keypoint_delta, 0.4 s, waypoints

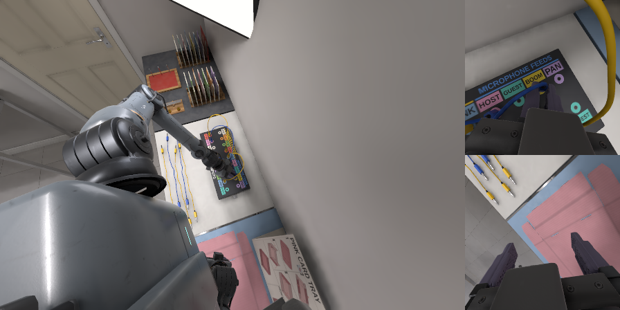R -85 765 -159, -27 96 5, 95 28 -17, 94. L 9 896 231, 58 79 -22, -33 -2 -94, 15. Head 64 68. Camera 993, 0 93 37, 100 0 0

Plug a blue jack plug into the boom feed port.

R500500500 L500519500505501514496501487
